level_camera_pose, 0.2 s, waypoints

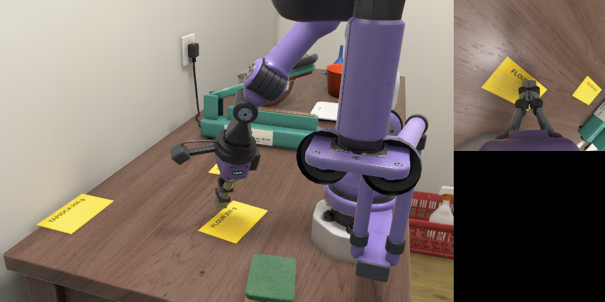R -5 394 711, -17 94 28, -29 -32 90, 0. Camera 436, 1 39 92, 100 -1 0
R499599428483594528471468590000

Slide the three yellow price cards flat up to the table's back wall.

R502601428487595529471468590001
